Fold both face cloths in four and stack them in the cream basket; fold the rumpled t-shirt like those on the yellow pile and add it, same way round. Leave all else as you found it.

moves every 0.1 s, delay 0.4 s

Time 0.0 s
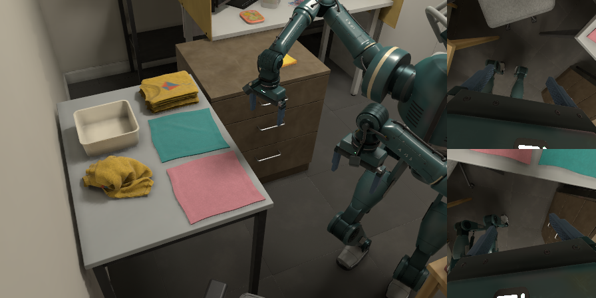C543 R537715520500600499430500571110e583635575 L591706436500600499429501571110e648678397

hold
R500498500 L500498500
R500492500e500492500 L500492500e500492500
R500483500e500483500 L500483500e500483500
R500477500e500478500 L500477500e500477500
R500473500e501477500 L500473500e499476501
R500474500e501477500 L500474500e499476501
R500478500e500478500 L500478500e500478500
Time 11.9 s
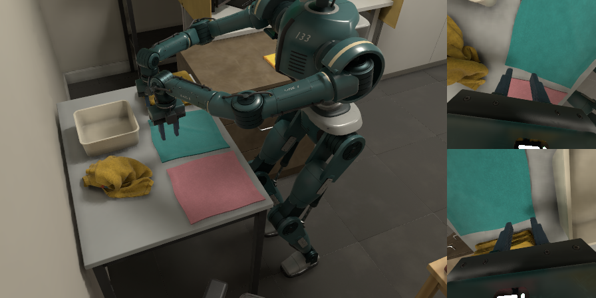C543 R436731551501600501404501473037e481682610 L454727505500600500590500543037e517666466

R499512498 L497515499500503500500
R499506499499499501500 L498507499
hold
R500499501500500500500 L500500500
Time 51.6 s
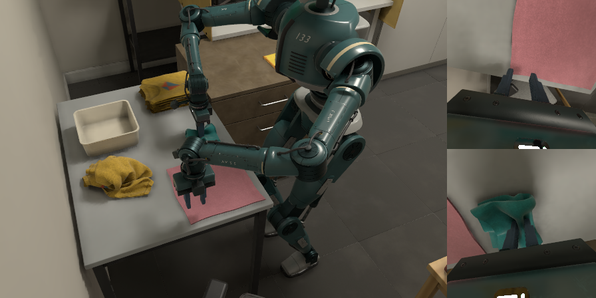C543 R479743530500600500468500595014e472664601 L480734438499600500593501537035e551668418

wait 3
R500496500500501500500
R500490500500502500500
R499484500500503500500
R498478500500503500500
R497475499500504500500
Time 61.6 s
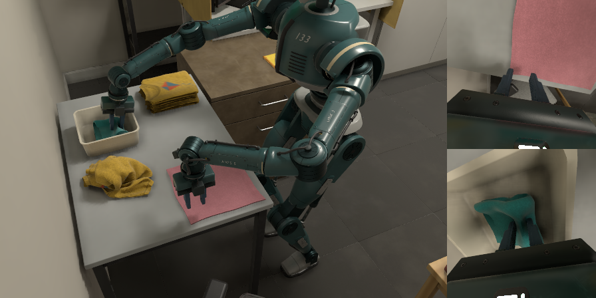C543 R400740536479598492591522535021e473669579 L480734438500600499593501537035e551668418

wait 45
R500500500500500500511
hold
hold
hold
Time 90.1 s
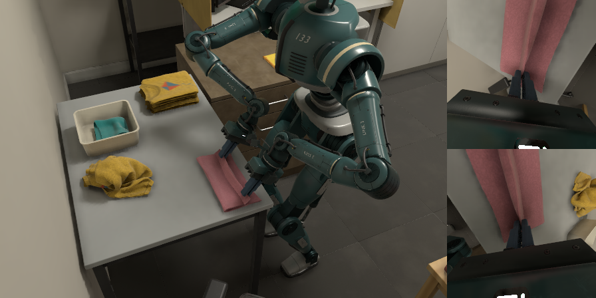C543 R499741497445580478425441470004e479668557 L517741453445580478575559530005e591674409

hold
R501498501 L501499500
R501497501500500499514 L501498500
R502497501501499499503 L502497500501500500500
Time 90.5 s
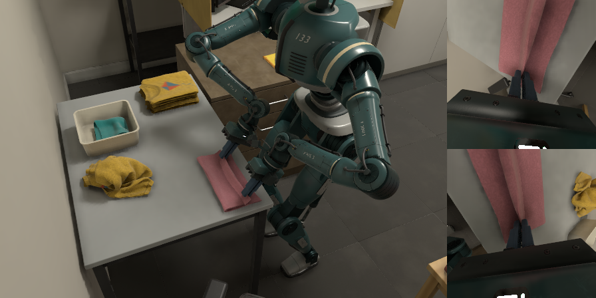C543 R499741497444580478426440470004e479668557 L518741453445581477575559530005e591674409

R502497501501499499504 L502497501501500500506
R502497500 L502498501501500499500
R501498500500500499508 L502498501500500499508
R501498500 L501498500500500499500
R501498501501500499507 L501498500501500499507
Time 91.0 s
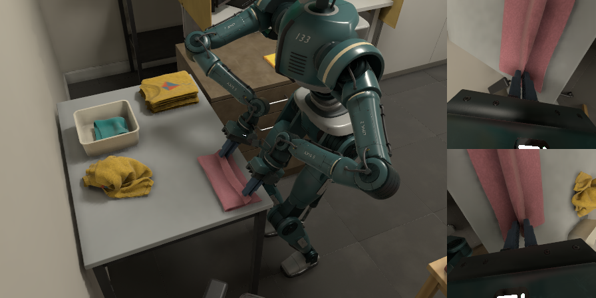C543 R500740497445581478425441470015e479668557 L518741453445581478575559530005e592674409

R501499501 L501498500
R502499501501500498504 L502498501500500499504
R504497501501500496500 L503498502501500497500
R506496502502500495500 L506497503502500494500
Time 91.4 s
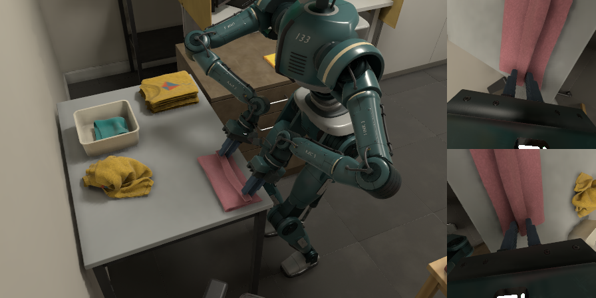C543 R501739498447582478424442469019e479667558 L519740454446581478576558530019e592673409

R511495505503500492500 L511494505503500492500
R516493507504501490500 L516492507505500490500
R514491506504502489500 L515492506505499489500
R510491505504503489505 L510491504505497490500
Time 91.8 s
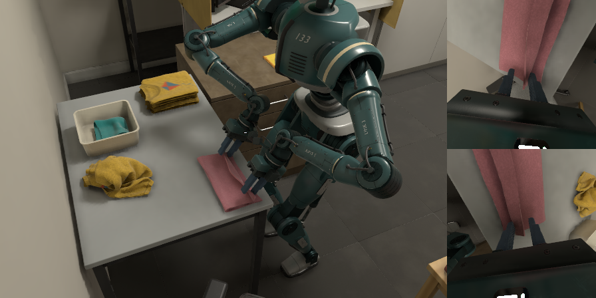C543 R501738498449584479423445468030e478667558 L520739454448583480577556531030e592672408

R502489505502508490500 L504490502506492492500
R496487506500513491506 L500490501507487493503
R492485508499515492500e493494517 L496489500507485494500
R489485510499515492504 L495489500507485495504
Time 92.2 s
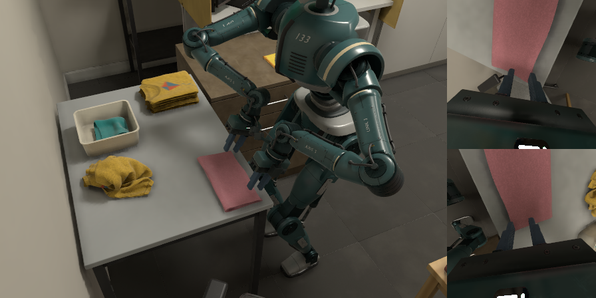C543 R507735500461591484416458467030e477666560 L525736456460590484584543535030e592669407

R487485512499515492500 L495490500507485495500
R487487514499515492503 L495492499506485495500
R487490514499515493500 L495495499506485495500
R487493514499516494500 L495498499505485496500
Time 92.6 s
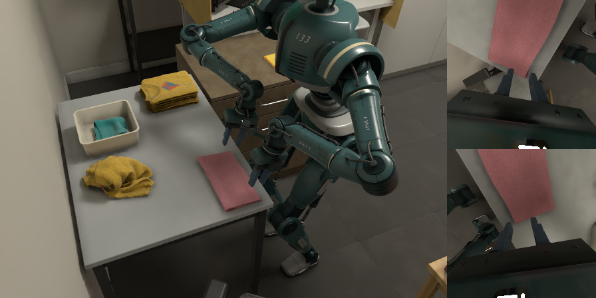C543 R506729504473596491405472484042e474664569 L526731457474596489579528554034e588667407

R486495515499516495500 L496499498504484497500
R486496516500516497500 L496500498503484498500
R486496517500517498500 L496501498502483499500
R486496517500517497500 L496500498502483499500
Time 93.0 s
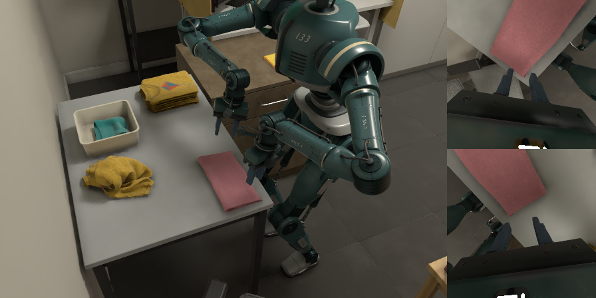C543 R500724510483598494402483506046e472663579 L524728457483598493566517573034e585667407

R485496519499517497500 L495500498502483498500
R484497520500517498503 L495500498502483498503
R483497521500517498500 L495501499503483498500e494500500
R482497521500517497500e502496526 L495501498503484499500
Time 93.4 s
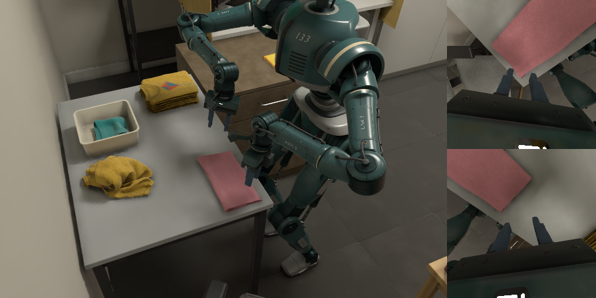C543 R494722517486599497406488531046e471663589 L522728456487599493546512588034e582669408

R482497523500517497500e503495528 L494501498502483499500
R481497524499517498500e505496529 L495501498502483498500
R481498526499517498500e506496531 L495502498502483498500
R480498526500517497500 L495501497502484498500
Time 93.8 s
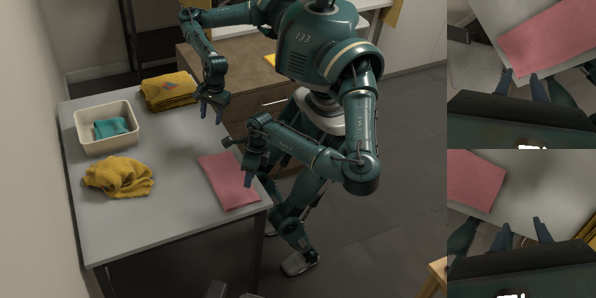C543 R487720526490599499416492554049e472662600 L520728455492599494523507597037e580669408

R479498527500517497500 L494502497503484498500
R479499528500516497500 L494502498503483499500
R479500529500516497500 L494503498502483499500
R478499529500516498500 L494503497502484498500
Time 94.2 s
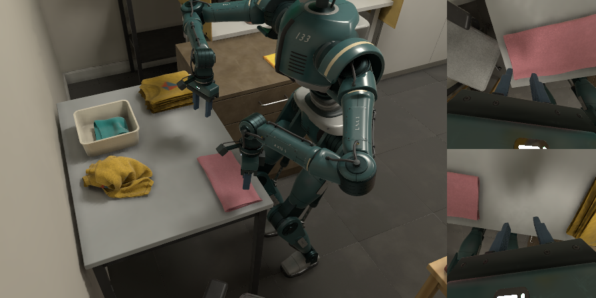C543 R479719536494600500432496573049e475661613 L517729454495600496498504600037e577670409

R482499524500514498500 L495503498502487498500
R488500516500509499500 L497502499501491499500
R494500508500505500500
R498500503 L499500499500499500500
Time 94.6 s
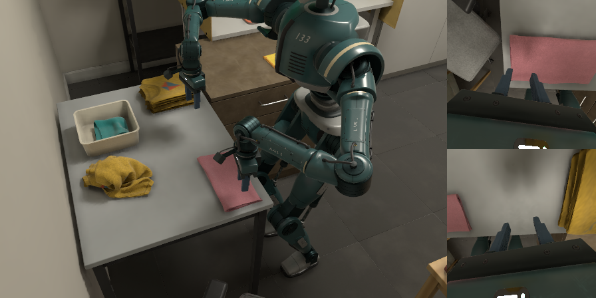C543 R470719549498600500452499588049e480660625 L515730453498600499473501596037e576672410

hold
hold
L500504500
L500509500
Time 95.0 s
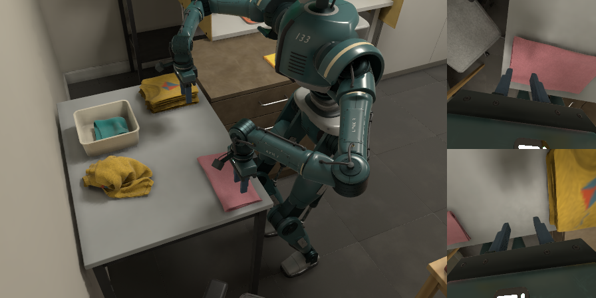C543 R466719555500600500463500593049e482659628 L514730453500600500463500593037e575672410

L501515499
L501518499
L500520499
L500519500
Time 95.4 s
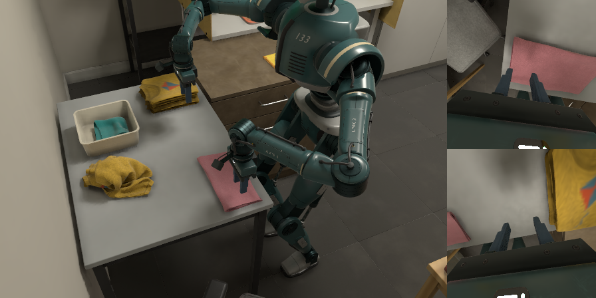C543 R466719555500600500463500593049e482659628 L513731452500600500463500593037e575673410

L500515499
L500510500
L500505500
L500502500
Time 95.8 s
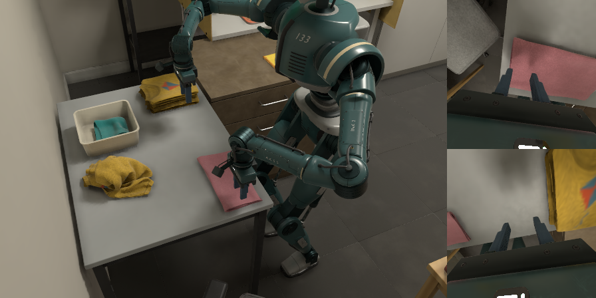C543 R466719555500600500463500593049e482659628 L514739452500600500463500593037e576676411

hold
hold
hold
L500501500
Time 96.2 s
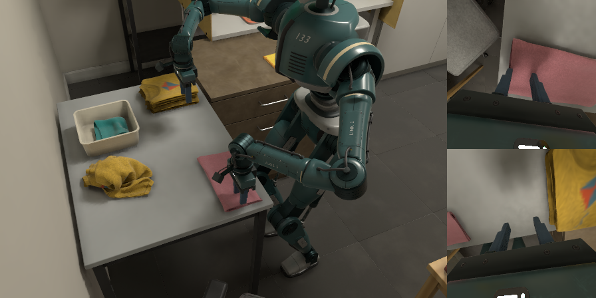C543 R466719555500600500463500593049e482659628 L514743452500600500463500593037e576677412

L500502500
L500504500
L500504500
L500504500
L500504500500500500495
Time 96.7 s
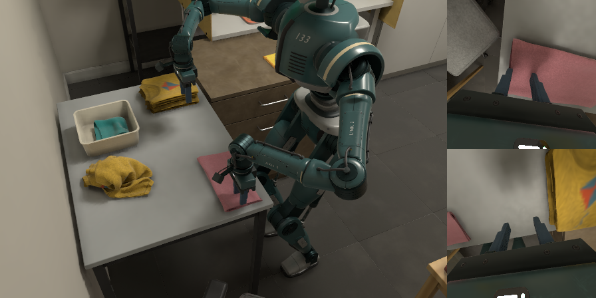C543 R466719555500600500463500593049e482659628 L514743452500600500463500593037e576677412

L500504500
hold
L501503500
L501503500500500500494
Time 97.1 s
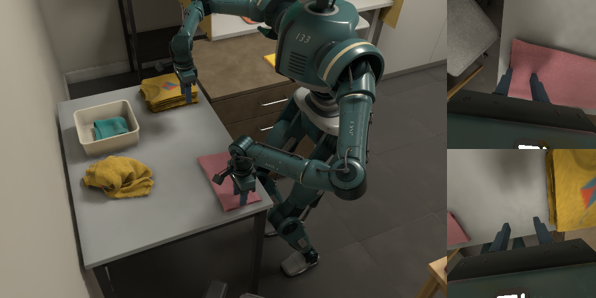C543 R466719555500600500463500593049e482659628 L514745452500600500463500593036e576678412

hold
L501504499
hold
L501503499500499500494
hold
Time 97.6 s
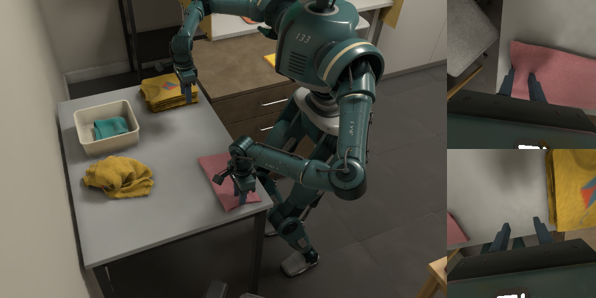C543 R466719555500600500463500593049e482659628 L514745452499600500463500593027e576678412

L501503500500500500494
hold
L501504499500500499494
hold
L501503500500500499496
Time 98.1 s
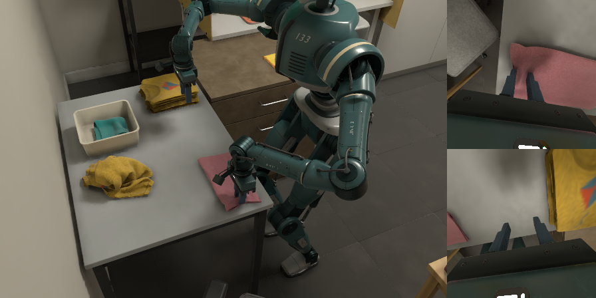C543 R466719555500600500463500593049e482659628 L514745452499600500462499593018e576678412

hold
hold
L501504500500500500500
hold
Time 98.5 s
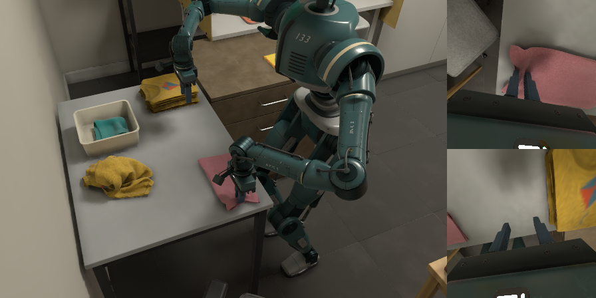C543 R466719555500600500463500593049e482659628 L514745452499600500463499593012e576678412

L501503499
hold
hold
hold
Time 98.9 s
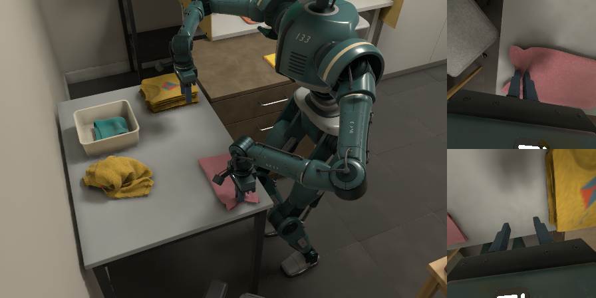C543 R466719555500600500463500593049e482659628 L514745452499600500463499593007e576678412

L501504500
hold
hold
hold
hold
L501503500
hold
hold
hold
hold
hold
L501504499
hold
hold
hold
L501503500
hold
hold
L501504500
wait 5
L501503500
hold
hold
hold
L501504499
hold
hold
hold
L501503500
hold
hold
hold
L501504500
hold
hold
hold
hold
L501503500
hold
hold
hold
L501504499
hold
hold
hold
L501503500
hold
hold
L500500500500500500500
hold
hold
hold
L500500500
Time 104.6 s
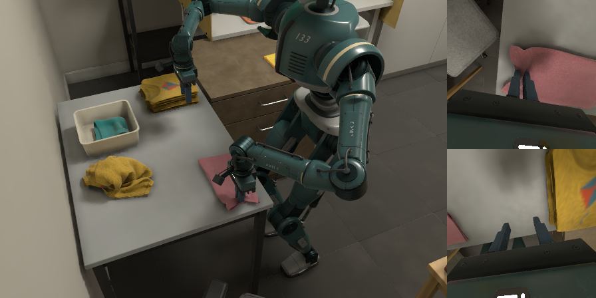C543 R466719555500600500463500593049e482659628 L514745452499600500463499593007e576678412

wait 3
L500501500
L500503500500500500503
L501505499500500499512
hold
L501503499500500499510
hold
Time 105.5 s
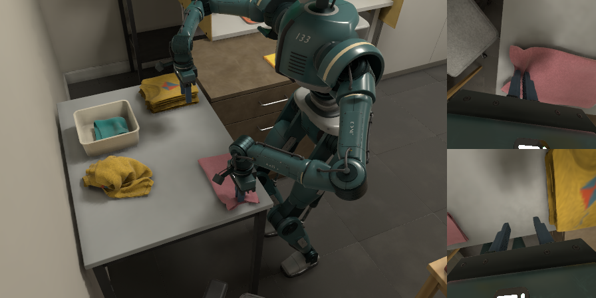C543 R466719555500600500463500593049e482659628 L513745452499600500463499593007e576678412

L501503500500500499511
hold
L501503500500500499507
L501501500
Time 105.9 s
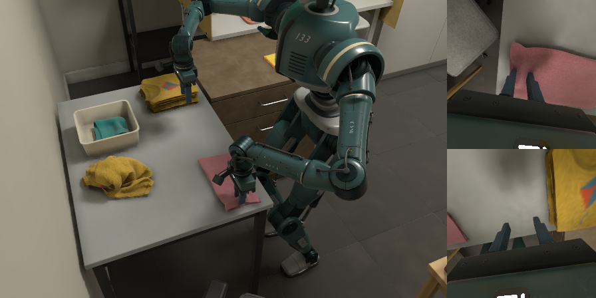C543 R466719555500600500463500593049e482659628 L514745452500600500463500593026e576678412

L500499502500500500506
L500497503
L499496503
L499497502
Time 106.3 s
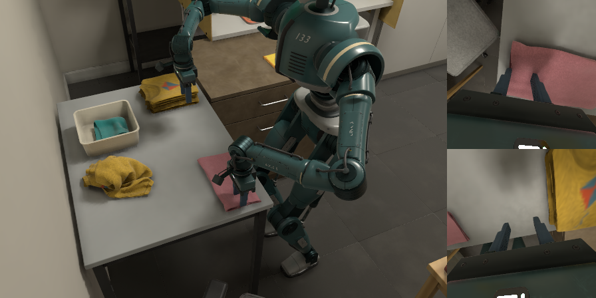C543 R466719555500600500463500593049e482659628 L514745452500600500463500593041e576678412

hold
hold
hold
L499501501
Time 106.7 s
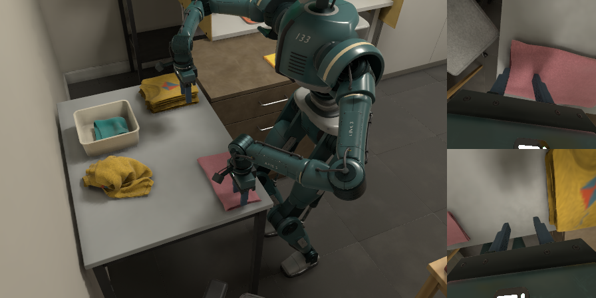C543 R466719555500600500463500593049e482659628 L513744453500600500463500593047e575678412

L499503502
L500504502
L500504501
L500504501
L500503501500500500493
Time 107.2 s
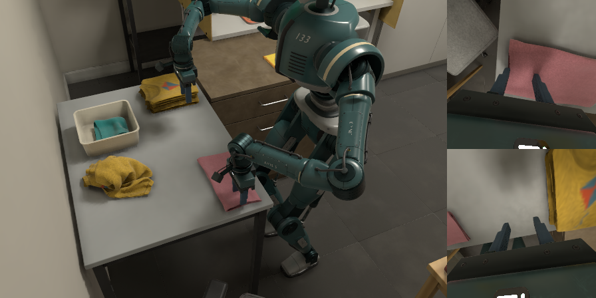C543 R466719555500600500463500593049e482659628 L513744454500600500463500593047e575678412

L500503500
hold
hold
L500503500500500499493
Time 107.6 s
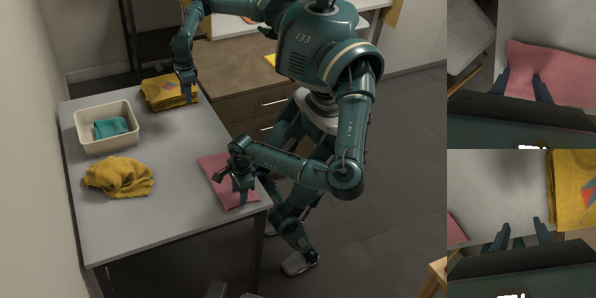C543 R466719555500600500463500593049e482659628 L513745454500600500463500593047e574679413

hold
hold
hold
L501504499500500500493
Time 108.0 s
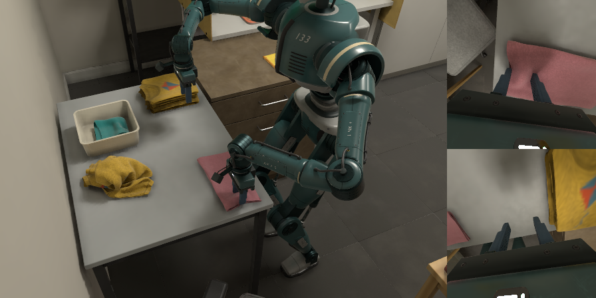C543 R466719555500600500463500593049e482659628 L513745454500600500463500593034e574679413

hold
L501503499
hold
L501503500500500500493
hold
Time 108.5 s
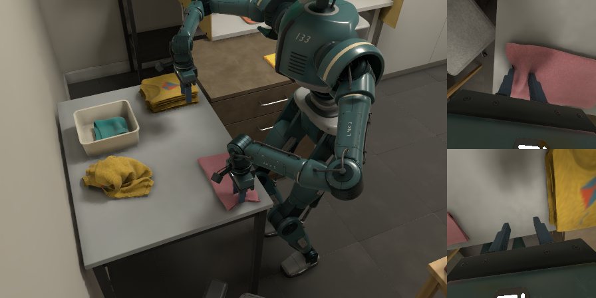C543 R466719555500600500463500593049e482659628 L513745454501600500463500593027e574679413

hold
hold
L501504499500500499492
hold
